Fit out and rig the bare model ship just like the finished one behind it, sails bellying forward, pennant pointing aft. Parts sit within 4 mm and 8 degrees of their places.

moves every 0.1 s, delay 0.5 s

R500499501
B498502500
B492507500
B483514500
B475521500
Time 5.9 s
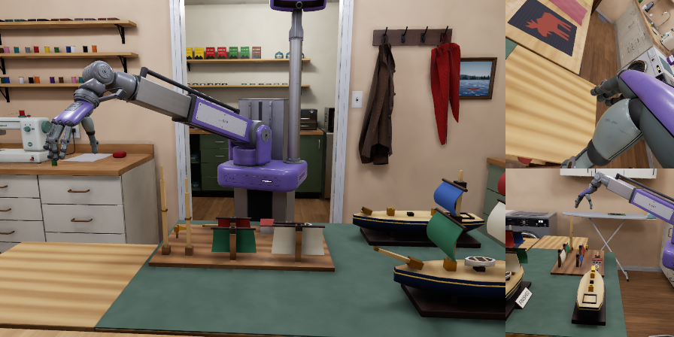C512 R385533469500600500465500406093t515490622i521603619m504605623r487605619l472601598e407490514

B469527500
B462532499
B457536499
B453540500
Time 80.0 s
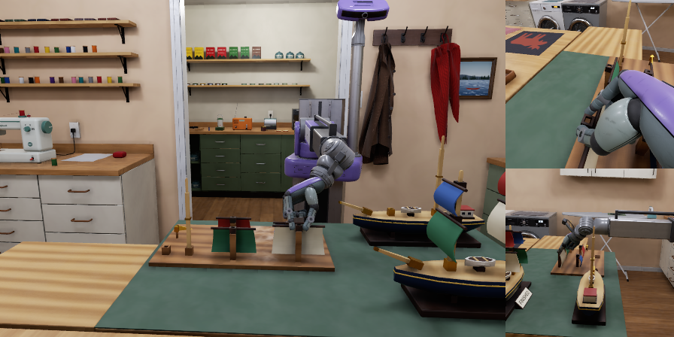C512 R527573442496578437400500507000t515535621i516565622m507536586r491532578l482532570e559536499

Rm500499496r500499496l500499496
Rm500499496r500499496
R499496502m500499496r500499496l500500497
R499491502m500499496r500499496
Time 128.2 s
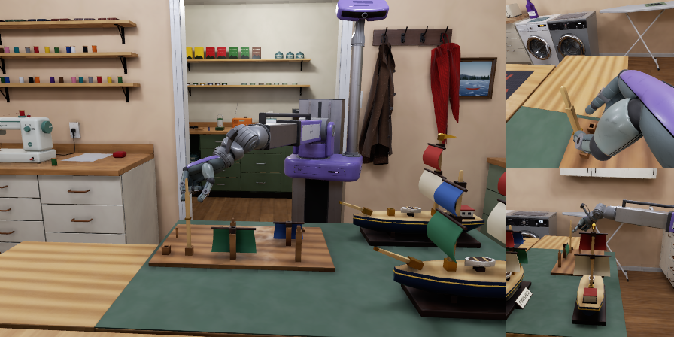C512 R460561456491571430401500512012t515526622i515569623m506536587r491531578l482532570e503529512

hold
Rt500503500i500501500
Rt500506500i500498500
hold
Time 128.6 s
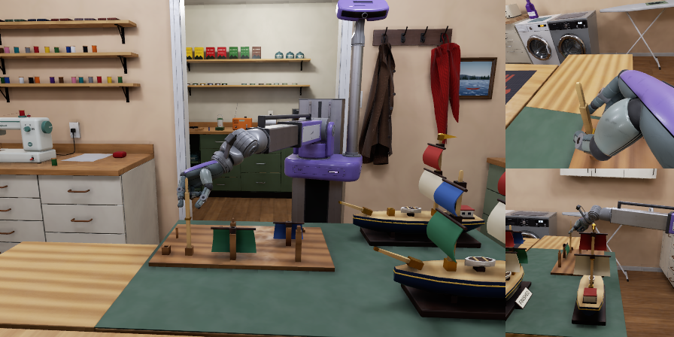C512 R459562452491570430401500513012t515526622i515569623m506536587r491531578l482532570e503530509

R500499501t500505500
Rt500505500i500498500
Rt500505500i500498500
Rt500504500i500497500
Rt500504500i500496500
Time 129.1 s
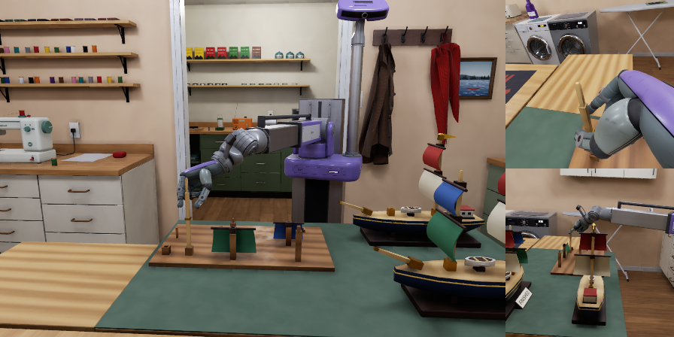C512 R459562452491570430401500513007t515530622i515568623m506536587r491531578l482532570e503530509

Rt500504500i500496500
Rt500505499i501495499
Rt500505499i501495499
Rt500505500
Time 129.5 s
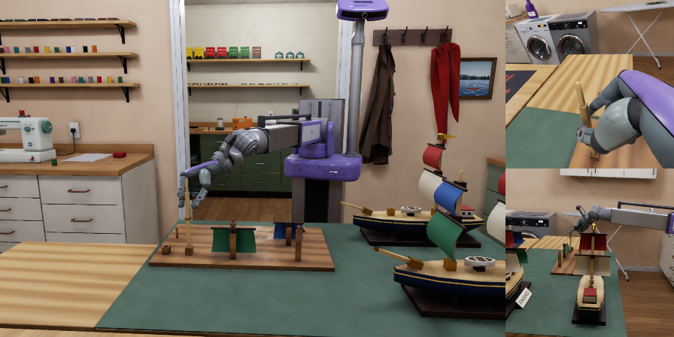C512 R460562452491570430401500513000t515536622i515566623m506536587r491531578l482532570e503530509

Rt500503498i500499500
Rt501509496i501494499m500499497r500499497l501500498
Rt502514493i502488497m500498496r500499496l501499496
Rt501514494i502487496m500498496r500499496l502499496
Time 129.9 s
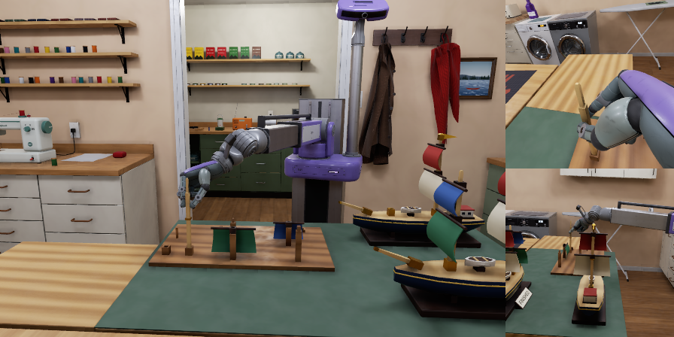C512 R460562452491570430401500513000t515539622i516561622m506536587r491531578l482532570e503530509

Rt501515494i502486496m500498496r500499496l502499496
Rm501498496r500499496l501500496
Rm501498496r500499496l501499496
Rm500498496r500499496l501499496
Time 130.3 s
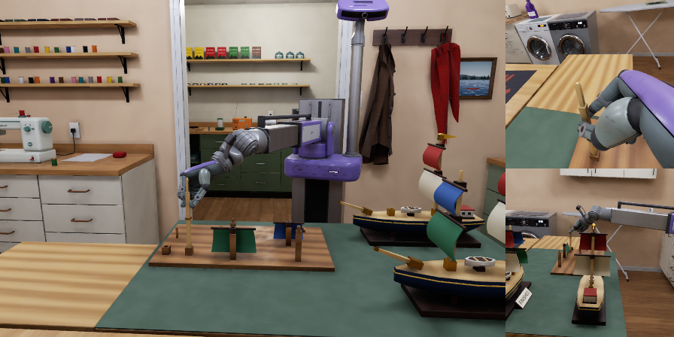C512 R460562452491570430401500513000t516540621i516560622m506536586r491531576l482532568e503530509

Rm500498496r500499496l501500496
R500498501
R500494501m500499496r500499496l500500498
R500489501
R500485501m500499496r500500496l500500499
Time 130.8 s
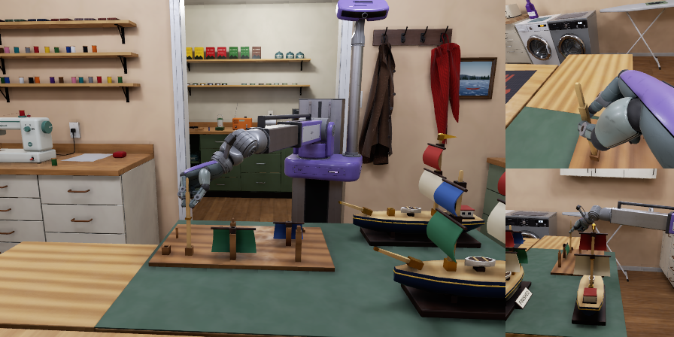C512 R460562452491570430401500513000t515540622i517559622m507535582r492529571l484530561e503530509

R501481501m501499496
R503475502
R507470503t502515494m501499496r500500497
R519466505m500499496
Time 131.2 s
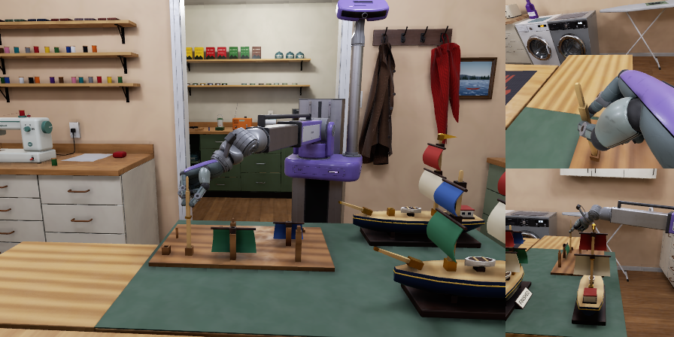C512 R460560452491571430401500513000t515541622i517559622m506534579r492528568l484530558e503528509

R531466508
R542472511m500499496
R550481513
R552489513
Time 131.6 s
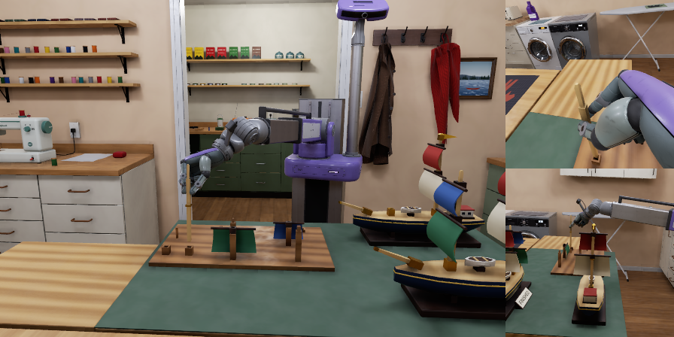C512 R461550453491570430401500513000t515541622i517559622m507534576r492528566l484531557e504520510

R554494513
R554496514
R555497514
R554498514
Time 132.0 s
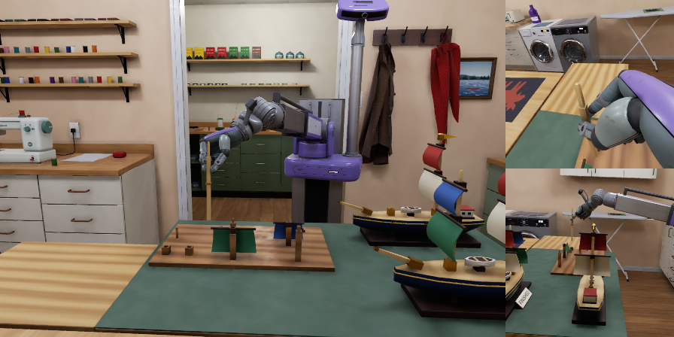C512 R478539456491570430401500513000t515541622i517559622m507533572r492528565l484531556e520510514

R554498514
R554498513
R555498513
R554498513
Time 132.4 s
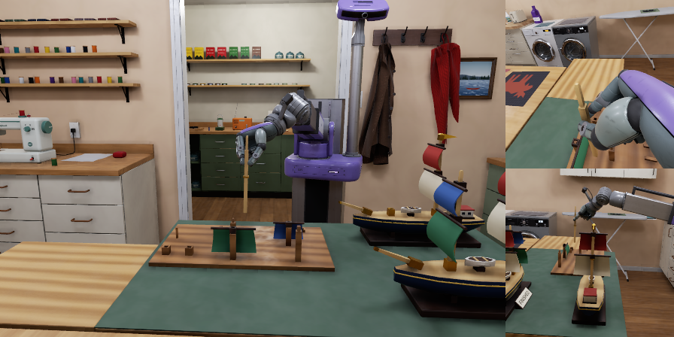C512 R502537461490570429401500513000t515541622i517559622m507532571r492528565l484531556e540509520

R554498514500499499500
R554498514
R555498513
R554498513
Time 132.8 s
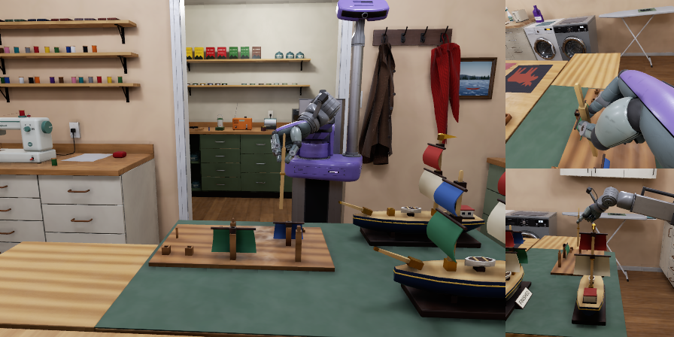C512 R525536466490570430401499513000t515541622i517559622m507532571r492528565l484531556e560509525

R554498513
R554498513
R554498513
R555499513
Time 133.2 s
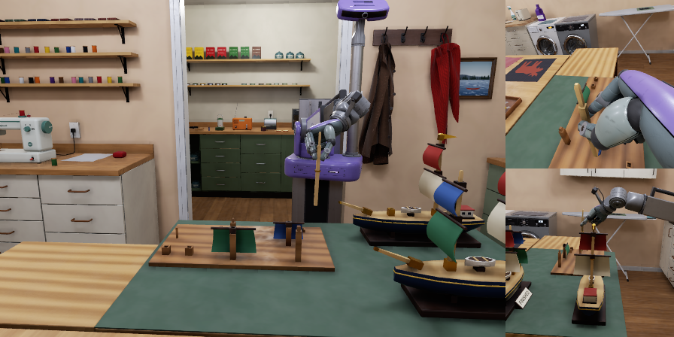C512 R549536471491570429401500513000t515541622i517559622m507532571r492528565l484531556e580508531

R553499513
R549500512
R543502510
R533504507
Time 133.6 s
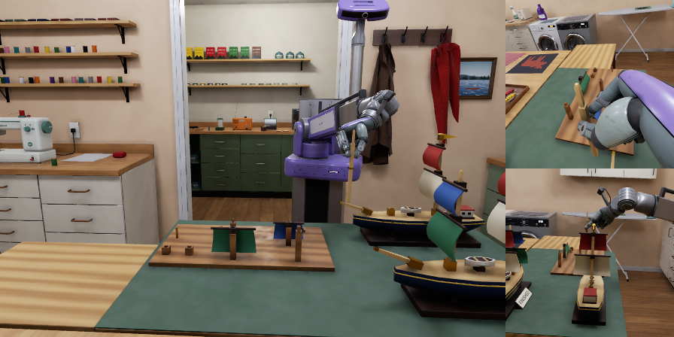C512 R573535477491570429401500513000t515541622i517559622m507532571r492528565l484531556e600508535

R521506505
R509508503
R502509502
hold
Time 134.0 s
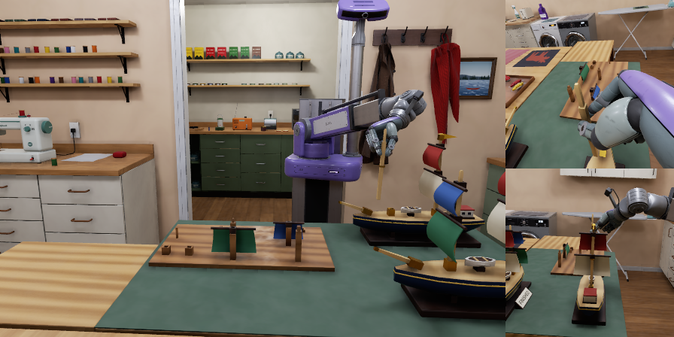C512 R594535481491570429401500513000t515541622i517559622m507532571r492528565l484531556e618508539

hold
R499500500
hold
R499499501t503514494m500500499r500501498
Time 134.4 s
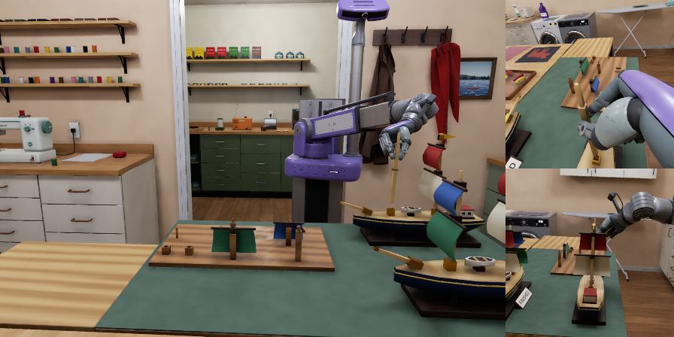C512 R600539482491570429401500512000t515541622i517559622m507532571r492528565l484531556e622511540

hold
hold
R498499501
hold
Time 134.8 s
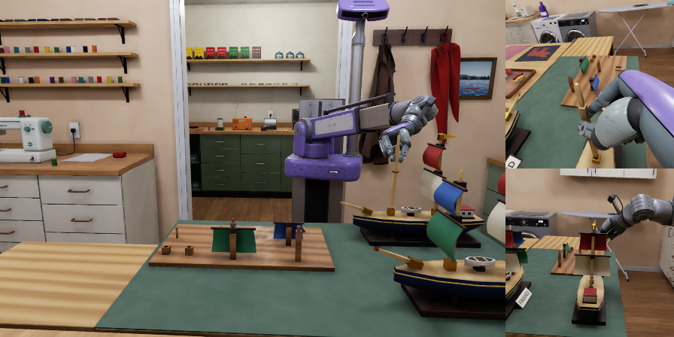C512 R600540482491570429401500512000t515541622i517559622m507532571r492528565l484531556e622511540

hold
hold
R499500500
R498502500501499500500
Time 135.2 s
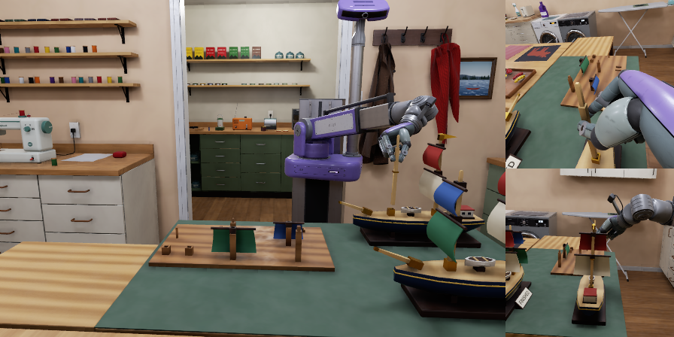C512 R600539482491570430401500512000t516541622i517559622m507532571r492529565l483531556e622511540

R497504500
R497505500
R498505500
R499504501
R499504501
R499504501
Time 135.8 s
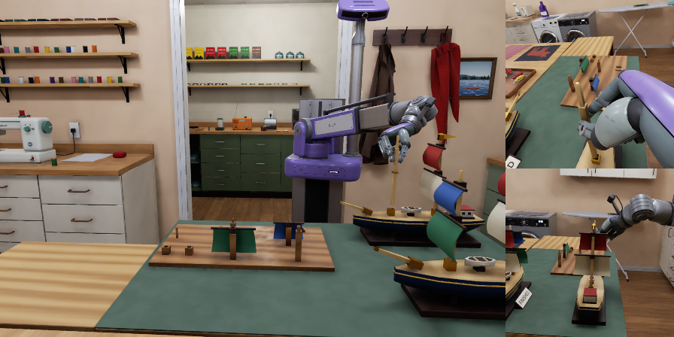C512 R600540482492571430401500512000t516541622i517559622m507532570r492529565l483531556e621512539

R499505501
R499505501
R499505501
R499504501
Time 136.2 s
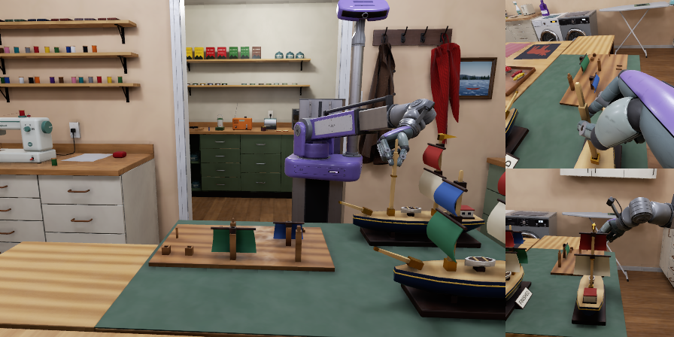C512 R599543482492571430401500511000t516541622i517559622m507532570r492529565l483531556e621514539

R500504501
R500503501
R499502501
R499501501
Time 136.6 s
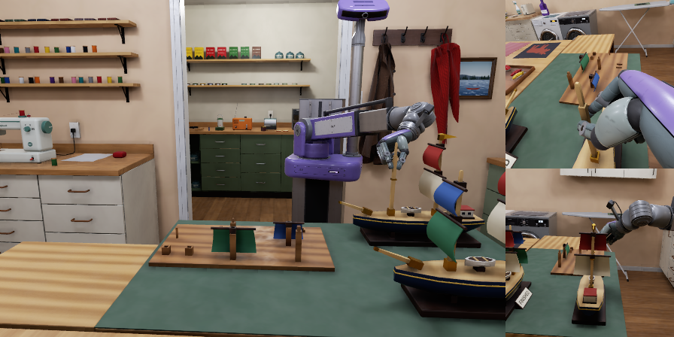C512 R599545482492571430401500511000t516541622i517559622m507532570r492529565l483531556e621516539

hold
hold
Rt501507497i501493498r500500499
Rt499500500i499500500r500500501l501500500
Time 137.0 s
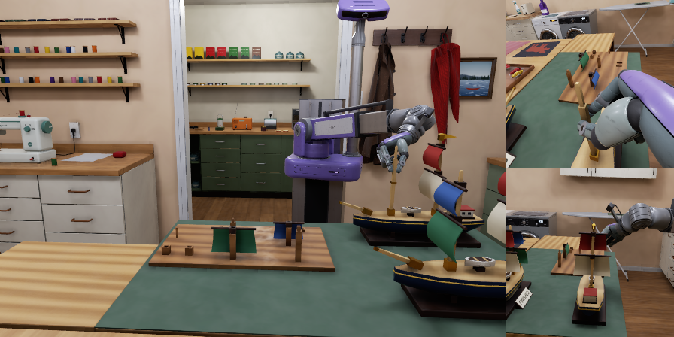C512 R599547482492571430401500511000t516541622i517559622m507532570r492529565l483531556e621518540

Rt500499500i500501500r499500500l499500500
Rr500500499l499500500
Rt500499500r500500499l500500501
Rt500499500i500501500l501500500
Rt500495500i499504501m500500501r500500501l501500501
Rt500489500i499508501m500501508r500500503l500499505
Rt499488500i499509501m500502509r499501509l500500509
Ri499505500m500501505l500500506
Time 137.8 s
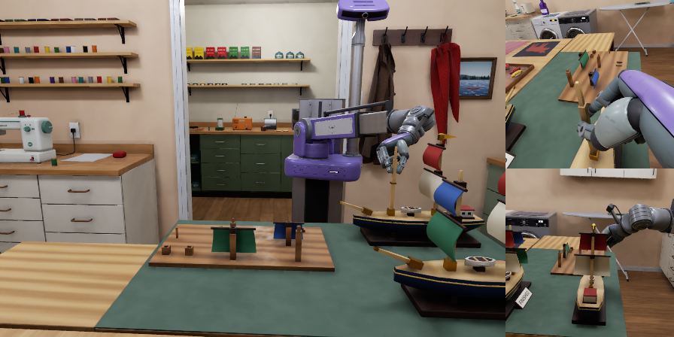C512 R599548482492571430401500511000t516538622i516561622m507532570r492529565l483531556e621518540

Rm499500507r499501506l499502509
Rm499501506r500502504
Rr500501503
Rm500501503r500501502
R499498503m500501503l500501502
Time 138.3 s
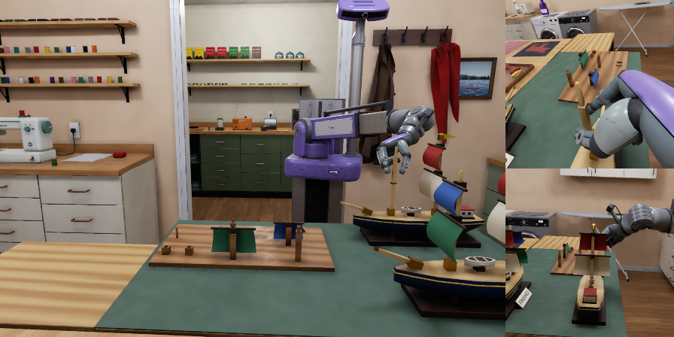C512 R599548482492571430401500511010t515527622i515570623m507534578r492529573l483530563e621518540

R500496507m500501502
R500494513i500499500
R500492517m500501501
R497492518
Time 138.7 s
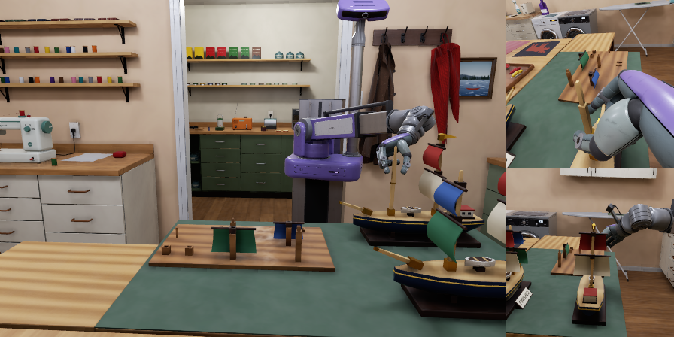C512 R599548482492571430401500511011t515526622i515570623m506535584r492531577l482532569e621518540

R491493517
R479495512501499500500
R466499504
R456503495501500500500
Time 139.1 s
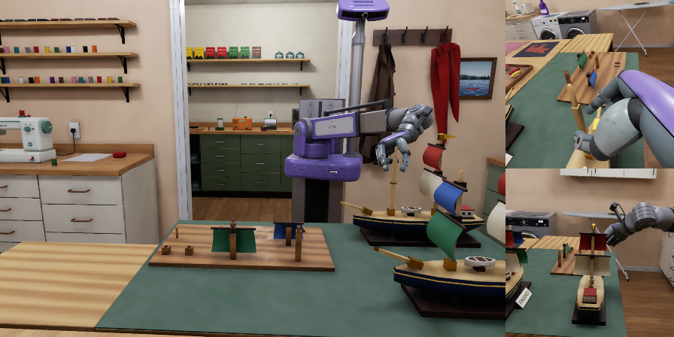C512 R600545487492571430401500511012t515526622i515570623m506536586r491531578l481532570e621516544

R451506488501500500500
R449508483502500500500
R449509481
R449509480501500500500
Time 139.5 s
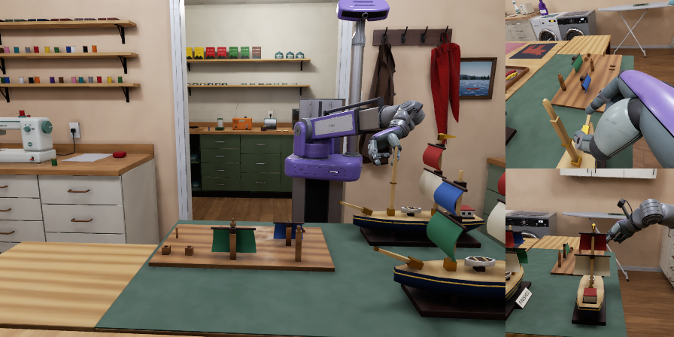C512 R592544491493572431401500510012t515526622i515569623m506536587r491531578l481532570e614515549

R449509481501499500500
R449510481501499500500
R449509480501500500500
R450509480501500500500
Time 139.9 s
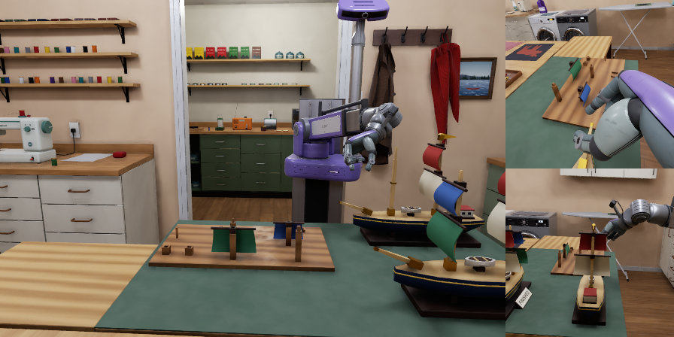C512 R570548485493573432401500510012t515526622i515569623m506536587r491531578l481532570e596517543

R449510480
R449510481501500500500
R449509481
R449509480501499500500
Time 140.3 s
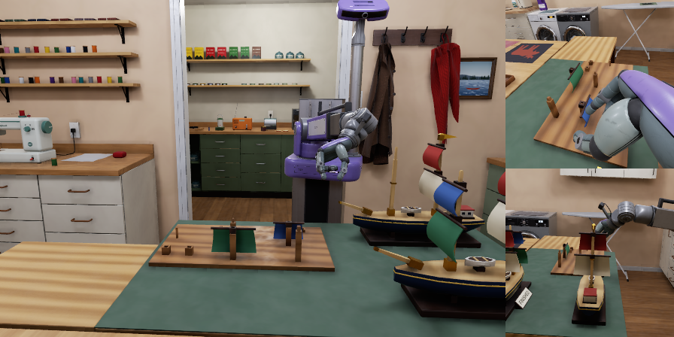C512 R549552477494575434400500509012t515526622i515569623m506536587r491531578l481532570e578520535

R449509480
R449510480501500501500
R450510480501500501500
R452510480501500500500
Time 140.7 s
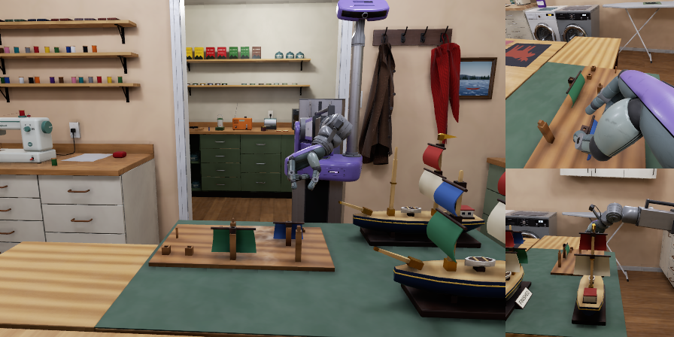C512 R527556468495576435400501509012t515526622i515569623m506536587r491531578l481532570e560523526

R455510482501500500500
R464510484
R474509487
R485508490500500500500
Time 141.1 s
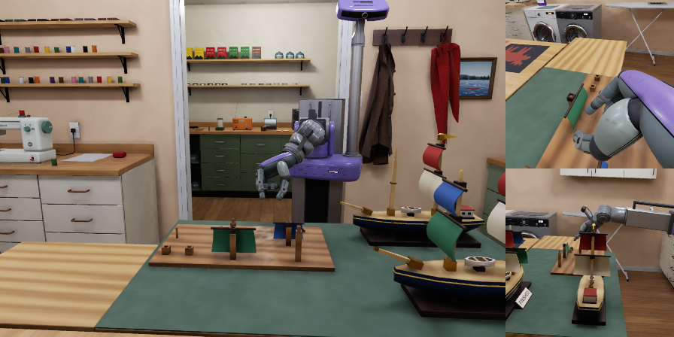C512 R505561460495577436400500507012t515526622i515569623m506536587r491531578l481532570e541526517

R494507492
R498505495
R500502499
hold
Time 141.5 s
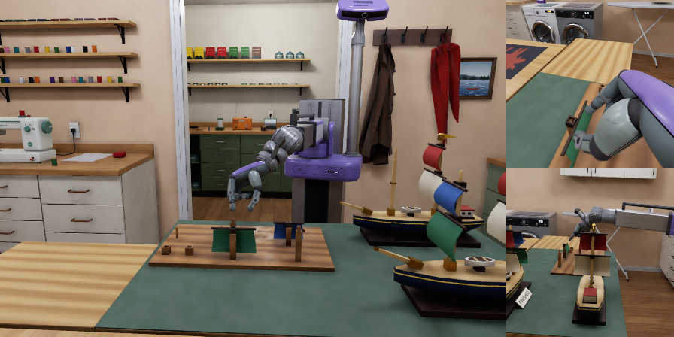C512 R490566453496578437400500507012t515526622i515569623m506536587r491531578l481532570e527530509

hold
hold
hold
hold
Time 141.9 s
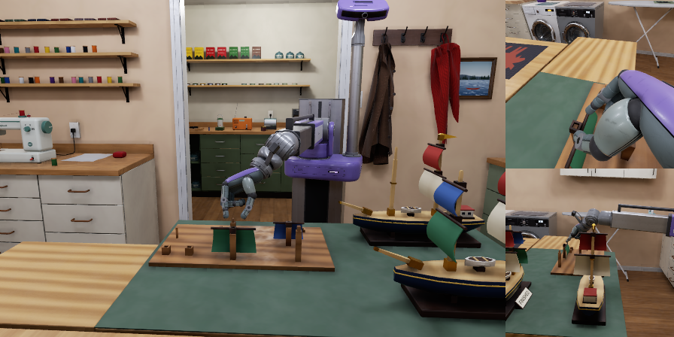C512 R488569450496578438400500507012t515526622i515569623m506536587r491531578l481532570e526532506

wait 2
R500502498
R499506495
R498510492
R498512491
R499511492
R500508494
R500503497
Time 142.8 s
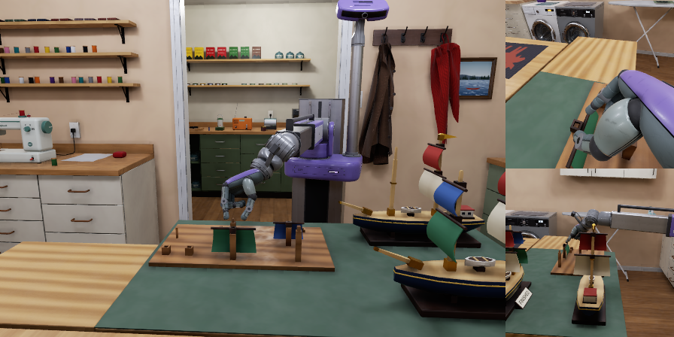C512 R488570449496578437400500507012t515526622i515569623m506536587r491531578l481532570e526533505

hold
hold
Rt500502500i500501500
Rt500505500i500497500
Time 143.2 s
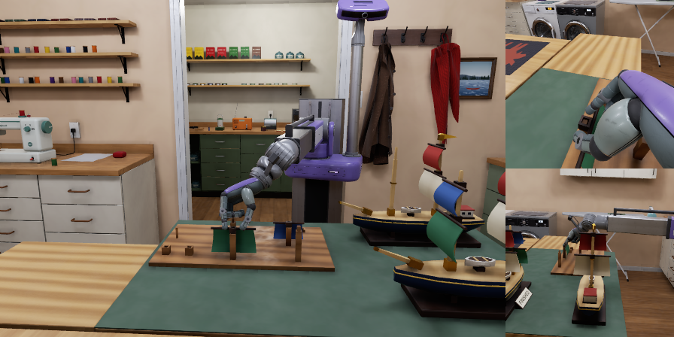C512 R487575445496578438400500507012t515526622i515569623m506536587r491531578l481532570e525538501

Rt500509500i501494500
Ri501491499
Ri501495499
Rt500504500i500502500
Rt500503499i500498500l501500500
Rt501508497i501491499m500499496r500499496l501499497
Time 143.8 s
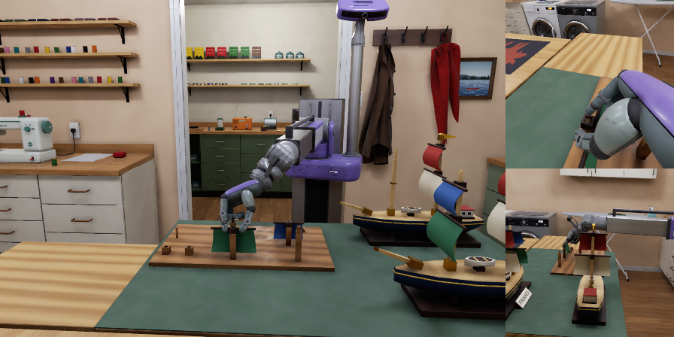C512 R487575445496578437400500507006t515530622i515567623m506536587r491531578l481532570e525538501

Rt501512494i502485496m500498496l502499496
Ri502486497m500498496r500499496
Rt501514495i502485496m500498496r500499496l502500496
Rm500498496r500499496l502500496
